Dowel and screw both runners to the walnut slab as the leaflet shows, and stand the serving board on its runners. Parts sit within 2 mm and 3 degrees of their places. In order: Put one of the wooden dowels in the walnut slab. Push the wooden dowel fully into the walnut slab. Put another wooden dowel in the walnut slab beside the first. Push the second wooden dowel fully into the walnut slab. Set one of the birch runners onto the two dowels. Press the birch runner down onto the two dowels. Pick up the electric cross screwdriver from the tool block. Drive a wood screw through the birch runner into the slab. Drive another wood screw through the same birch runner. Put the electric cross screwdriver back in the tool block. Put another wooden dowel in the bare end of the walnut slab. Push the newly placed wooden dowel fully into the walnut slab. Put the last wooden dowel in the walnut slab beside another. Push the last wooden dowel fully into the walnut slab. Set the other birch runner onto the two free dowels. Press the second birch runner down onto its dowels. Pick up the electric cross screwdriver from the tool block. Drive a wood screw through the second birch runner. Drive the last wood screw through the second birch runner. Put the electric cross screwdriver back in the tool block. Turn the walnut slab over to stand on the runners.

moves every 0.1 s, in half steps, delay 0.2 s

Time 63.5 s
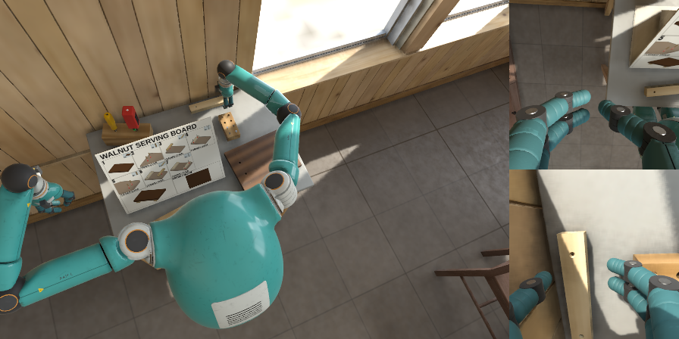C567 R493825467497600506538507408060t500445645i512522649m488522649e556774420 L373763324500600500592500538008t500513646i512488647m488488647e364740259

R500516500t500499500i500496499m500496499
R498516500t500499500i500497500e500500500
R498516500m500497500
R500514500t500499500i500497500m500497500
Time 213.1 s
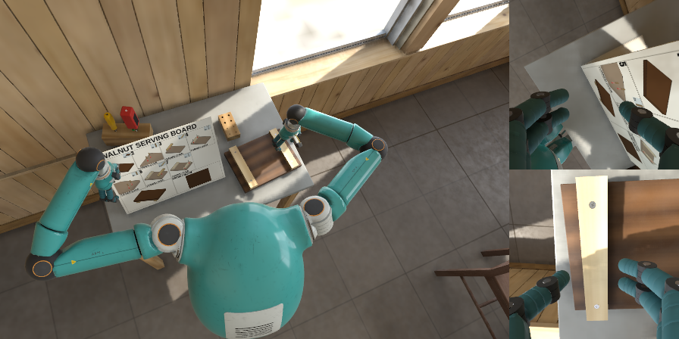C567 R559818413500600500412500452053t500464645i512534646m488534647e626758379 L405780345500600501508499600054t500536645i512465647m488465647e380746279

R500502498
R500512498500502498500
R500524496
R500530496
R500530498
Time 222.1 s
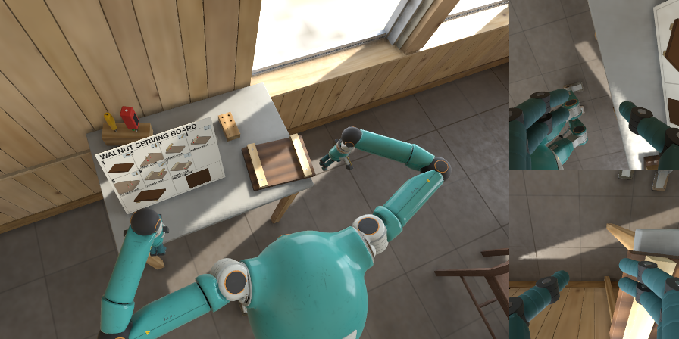C567 R609817391500600500410500456054t500464645i512535647m488535646e675751359 L448780302500600501491499600054t500536645i512465647m488465647e432746233

B490486507
B494492505
hold
hold
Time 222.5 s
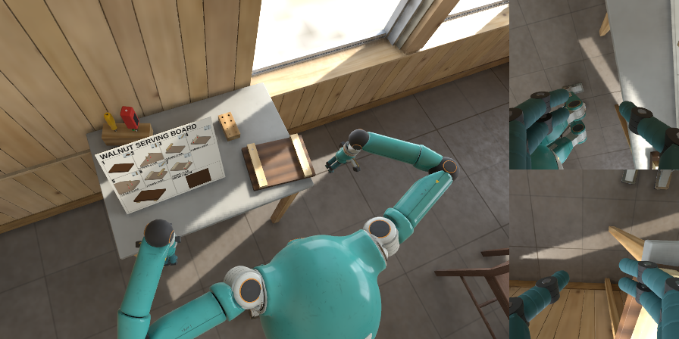C567 R614817389500600500412500453054t500464645i512535647m488535646e682751359 L456780295500600501488499599054t500536645i512465647m488465647e444746226

hold
hold
hold
hold
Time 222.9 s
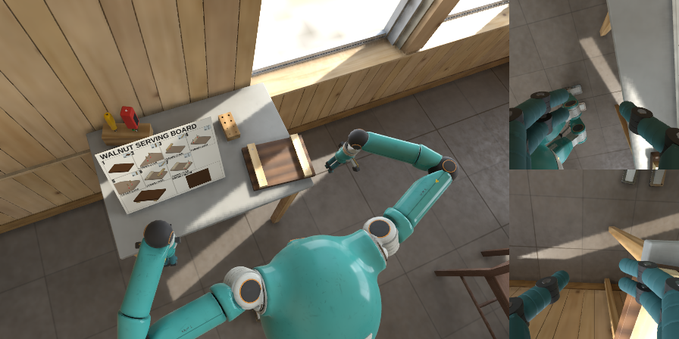C567 R614817389500600500412500453054t500464645i512535647m488535646e682751359 L456780295500600500488500599054t500536645i512465647m488465647e445746225

hold
R484500514499498506500t500496500i500504500m500505500 L514506514500494498500t500505500i500496500m500496500
R468498528496496514500t500487500i500513500m500513500 L532512531499488496500t500513500i500487500m500487500
R454498544495494522500t500480500i500520500m500521500 L548518547497480492500t500521500i500479500m500479500
R440500554494492527500t500479500i500524500m500524500 L561522559499474490500t500524500i500476500m500476500
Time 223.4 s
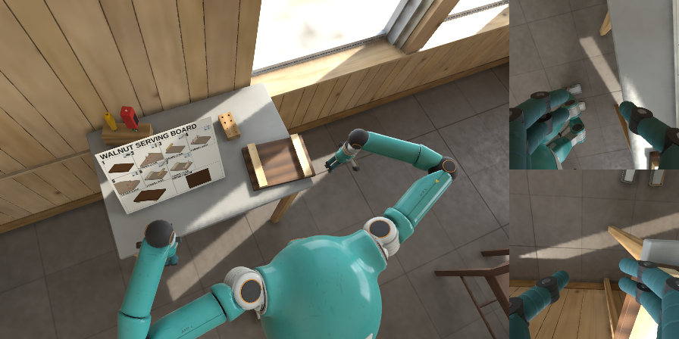C567 R612816390498600500412498452055t500463645i512536647m488536646e682752360 L457781296500600501486499599055t500537645i512464647m488465647e444745226

R433500560494492529500t500483500 L568524564499472490500t500517500
R433498562494492527500 L570526566498472488500
R431498561496492528500 L572526566498472488500
R429500563496494528500 L570526566500472488500
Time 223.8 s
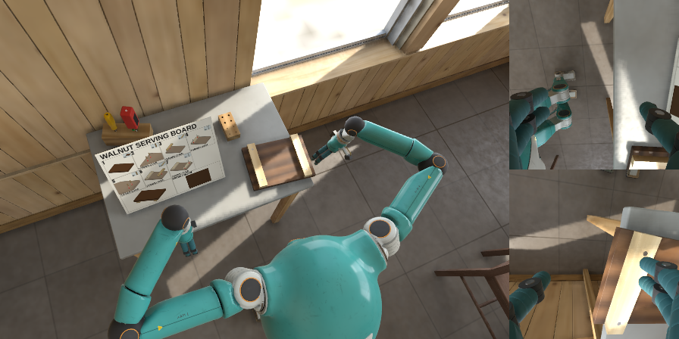C567 R601816400482598495416482449097t500443646i512557647m488558647e676757366 L468785307505600500471502596099t500559646i512442647m488443647e439740240

R436506556496494526500e454530530 L569526568500472488500
R447514545499494522500e461526523 L569526568500472488500e500486591
R470526528500498514500 L570526566500470488500
R488532511 L570524566499470490500
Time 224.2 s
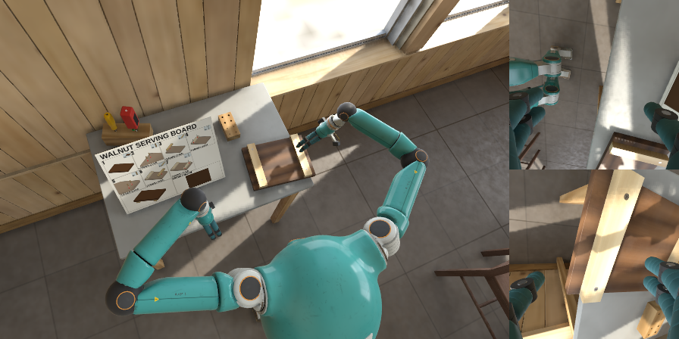C567 R584816414460591488426460445109t500436646i512563647m488563647e665765374 L486792323515599500450508586110t500564645i512437647m488437647e436736261

R498522502 L570526566499472490500
R500506500 L569526568500472488500
L565526571500470488500e523504582
L558526575500468488500e528502576
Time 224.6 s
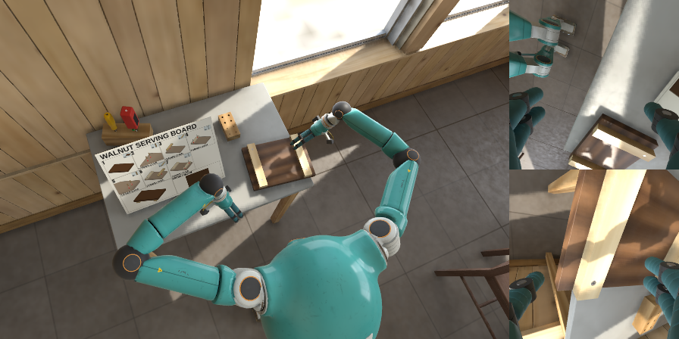C567 R579821418455588487429456445110t500436646i512563647m488563647e662769375 L501797338522597503433513573110t500564645i512437647m488437647e438735281

L554524580498468488500
L547524585498470488500
L536526588496472487500
L528526591494472487500
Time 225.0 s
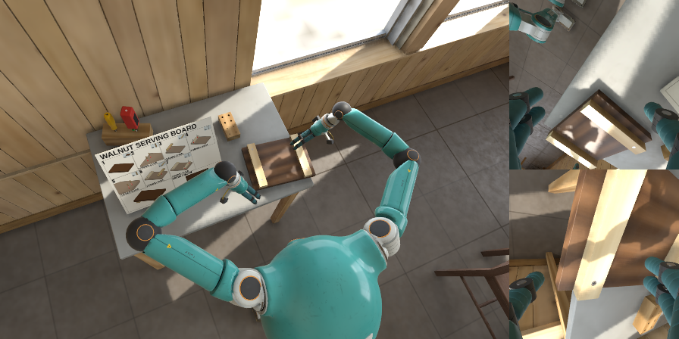C567 R580821418455588488429456445110t500436646i512563647m488563647e662769375 L515803355530595507419521555110t500564645i512437647m488437647e445736300

L517526595494472487500
L509524598494472487500
L505524600494474487500
L503524597494474487500e542528550
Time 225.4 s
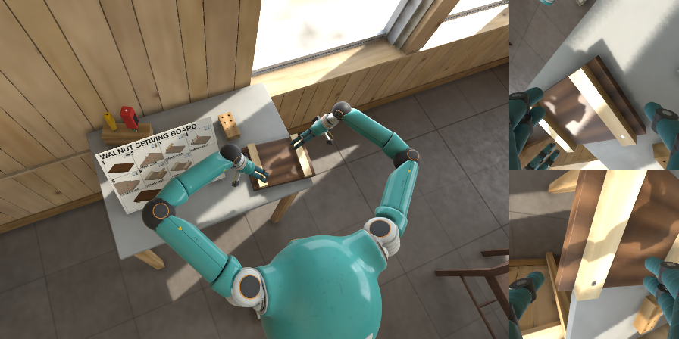C567 R580821418455588488429456445110t500436646i512563647m488563647e662769375 L522808373536593509412530538110t500564645i512437647m488437647e452742314

L500528587494476487500
L500530571495480489500
L500536542499488496500
L498536516
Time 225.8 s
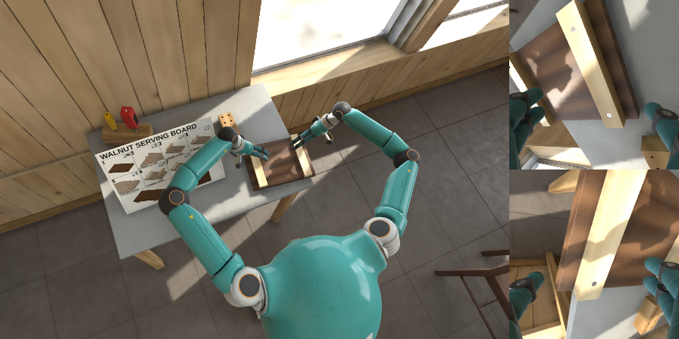C567 R580821418455588487429456445110t500436646i512563647m488563647e662769375 L523815396544589511411542515110t500564645i512437647m488437647e461749326

L497522504
hold
hold
hold
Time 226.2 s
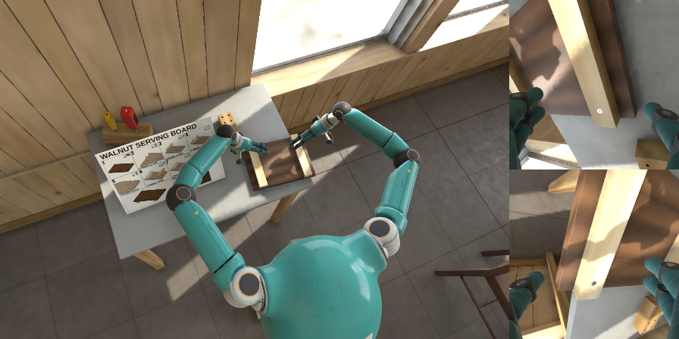C567 R580821418455588488429456445110t500436646i512563647m488563647e662769375 L523821402545588513411544510110t500564645i512437647m488437647e464754329

R490514497500498500500 L506518501
R483526492 L512534504
R481524491 L515534506
R483514494 L515522506
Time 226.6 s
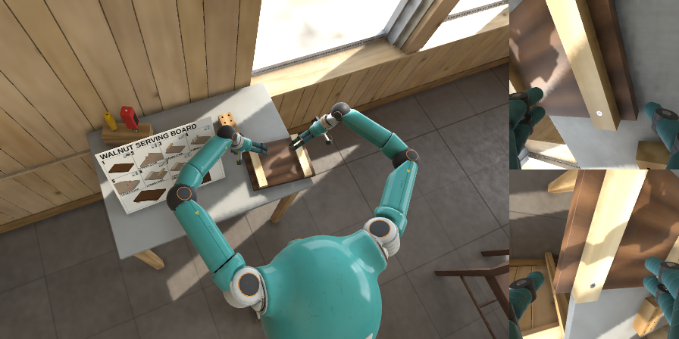C567 R578823417455588487430456444110t500436646i512563647m488563647e661770376 L524824402545588513411544510110t500564645i512437647m488437647e464755329

R483506494 L518512504
R482502496 L518506504500498498500
R482500496 L517502506
R482500496500498500500 L519500507500500500500
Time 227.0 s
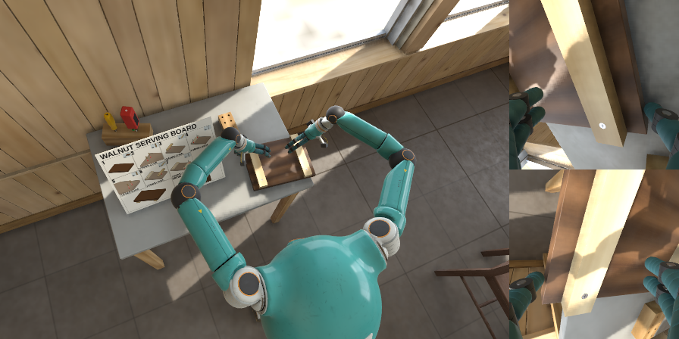C567 R574826416455588487430456444110t500436646i512563647m488563647e659772376 L527829403545588513411544510110t500565645i512437647m488437647e467758331

R480500495 L523500507t500496501
R478500497t500506502 L523500507500502498500t500493502
R480500497t500509502 L520500505t500489503
Rt500513503 Lt500485504
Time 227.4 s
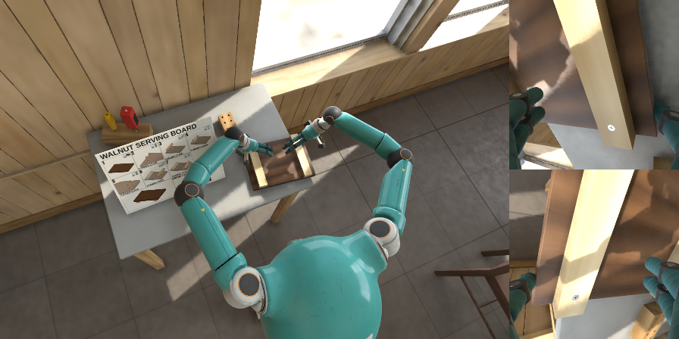C567 R572826415456589487429457444117t500428643i512563647m488563647e657772377 L530829404544589513410543508119t500573643i512437647m488437647e470758333

Rt500516504 Lt500482505
Rt500518505 Lt500480505
R488498496t500519505 L514498504t500478505
R489484494t500521505e498492502 L514484500t500477505
R489468492t500523505e502482500 L516468498t500475505
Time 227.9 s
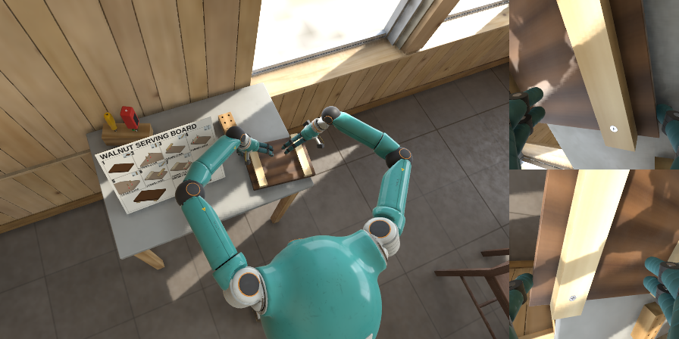C567 R571826415457589488428458445119t500427643i512563647m488563647e657772378 L530829404543589513410542508119t500574643i512437647m488437647e470758333

R489456488t500524505 L519456495t500474505
R488450484t500525504 L522450489t500473505
R489440478t500527504 L523440483t500471505
R490430470499496506500t500528504 L525430477t500470504
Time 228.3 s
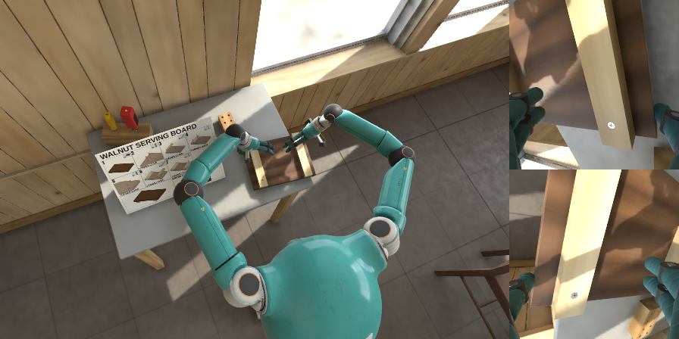C567 R572820414457589488428458445118t500428643i512563647m488563647e658769377 L530823404543589513410542508118t500572643i512437647m488437647e470755333

R492418458t500529504 L529420464t500469504
R495412445499496506500t500530504 L533414450t500468504
R499414433t500532504 L539414439t500468503
R502418424t500533504e533458478 L542420429t500467503
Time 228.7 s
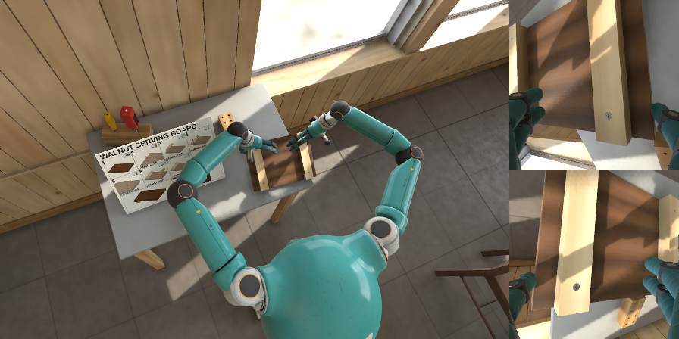C567 R574806408457590488428458445117t500429644i512563647m488563647e661763376 L531809398542590513409542507115t500570644i512437647m488437647e466746329

R503430420t500534503e536460475 L542432427t500466503
R501444421t500536503 L540446429t500465503
R498458429 L539460437
R497468435t500537503 L538468445t500464503
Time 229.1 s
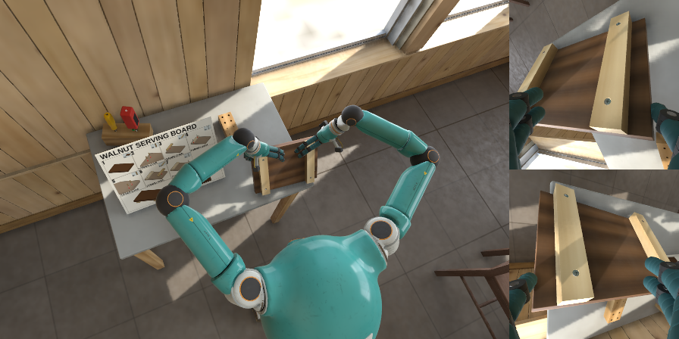C567 R579791393458590489427459446116t500429644i512563647m488563647e669754371 L536794382542590513409542507114t500569644i512437647m488437647e461735321

R496474441t500537503 L535474450t500463502
R493478447t500538503 L534476456
R496484455497494508500t500521502 L527482463
R495482463t500521502 L524480469
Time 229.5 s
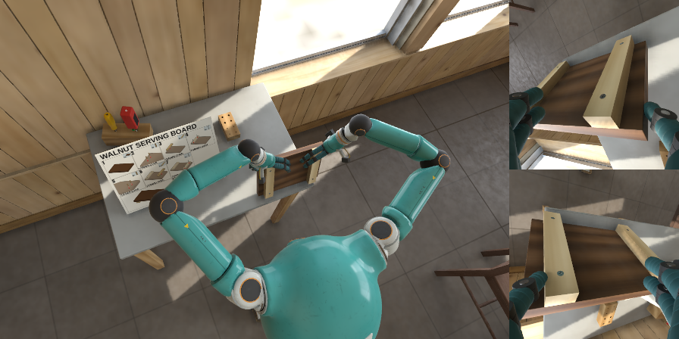C567 R581786383458590489427459445106t500440646i512563647m488563647e675750366 L539789372543589513410542507108t500563646i512437647m488437647e458730315

R493480465t500521502 L524478473
R490480470t500522502 L521478479t500472501
R478484495499494506500t500523502 L508482499t500473501
R465488523499492506500t500524502 L493486525503502494500
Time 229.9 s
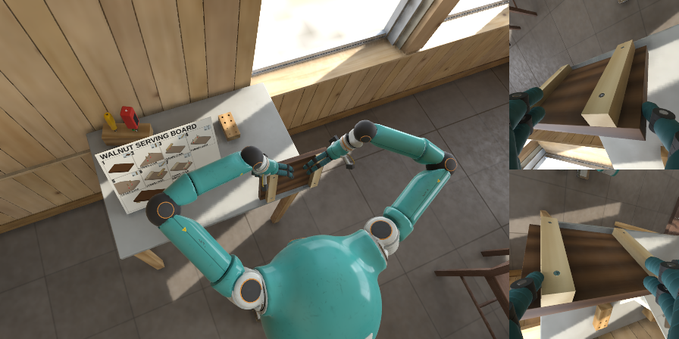C567 R583783374457590488428458445110t500435646i512563647m488563647e678747362 L542786364543589513410542507106t500561646i512437647m488437647e457728312

R449492550499492506500e452516544 L477490553503500494500t500474501
R438496568499492504500t500525502 L468490570503500494500t500475501
R433496578501490504500 L463492576503498496500e508514517
R431494579501490506500t500525501 L461492579505498497500t500476501e511512520
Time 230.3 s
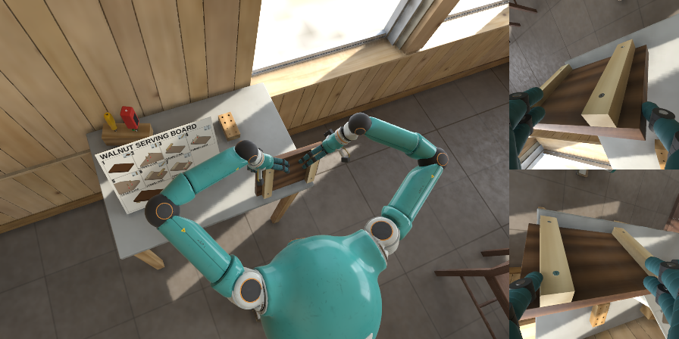C567 R577782382457589486429457444111t500435646i512563647m488563647e673749367 L536785370543589513410543506106t500561646i512437647m488437647e456729312

R431494579501490506500 L461490581505498497500t500477501e513514522
R431494579501490504500t500525501 L461492579505498497500
R433492578503492505500 L463492578505498497500t500478501
R436494572503492505500 L468492574505498497500t500479501
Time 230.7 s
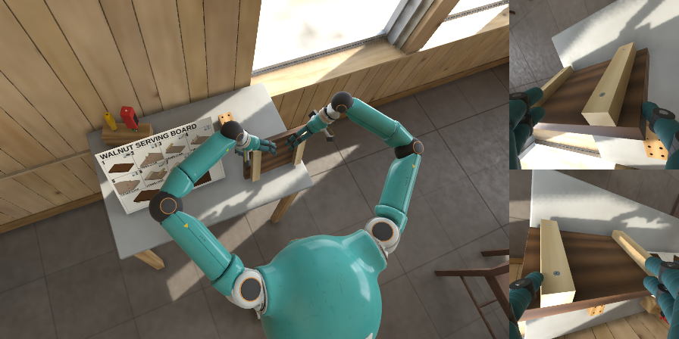C567 R566782398458589484432457441110t500436645i512563647m488563647e656753378 L526785385542589515410543502106t500561646i512437647m488437647e457732316

R446494555501492504500e427494514 L478492560t500480501
R456496538 L486496545505500497500
R469500520501494506500t500522502 L498500528t500481502
R479506505 L508504513t500482502
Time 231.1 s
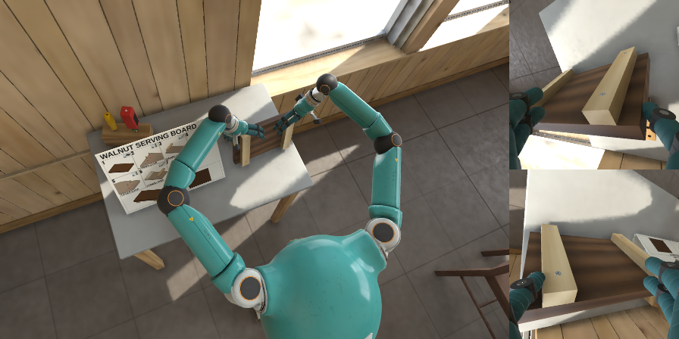C567 R555782416458589482434457439108t500438645i512563647m488563647e638754383 L515785401542589517410543499107t500561646i512437647m488437647e461736322

R487506492 L516506500t500482502
R491504481t500521502 L520504489503504496500t500482502
R497498465501496504500t500520502 L526498473t500482502
R505494450 L532492460t500482502
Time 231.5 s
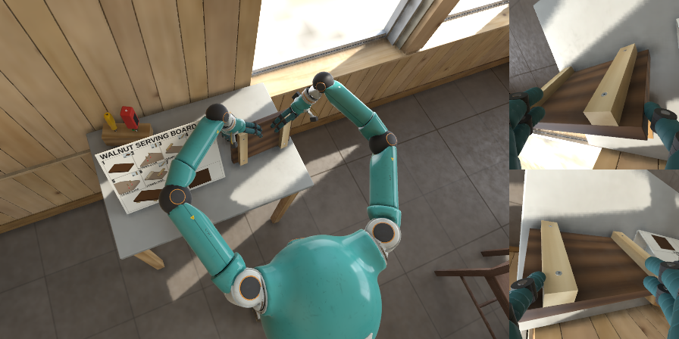C567 R553785418458589482435456438108t500438646i512563647m488563647e634754384 L513788404542589517410543498109t500563646i512437647m488437647e462738323

R510494439t500519502 L537490451t500482502
R513496431t500519502 L538494441
R517504422t500518502e554502485 L542502429
R520514412e561502480 L545512421t500482502
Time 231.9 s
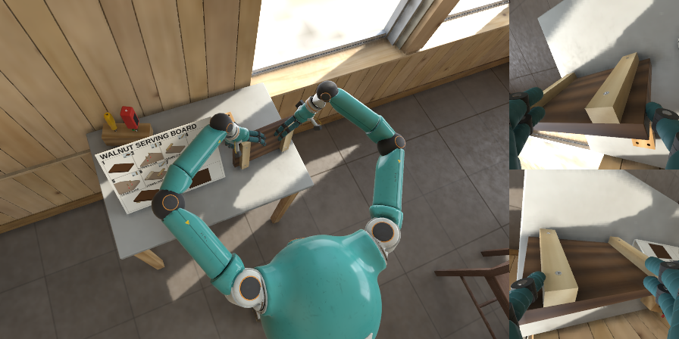C567 R556785410458589483434457438108t500438646i512563647m488563647e642756383 L517788395542589517410543498110t500565646i512437647m488437647e458736319

R523528408e564508476 L546528415
R520544410t500519503e560516476 L544546417
R515558417e552518477 L538556426
R510562425 L535560438t500487502
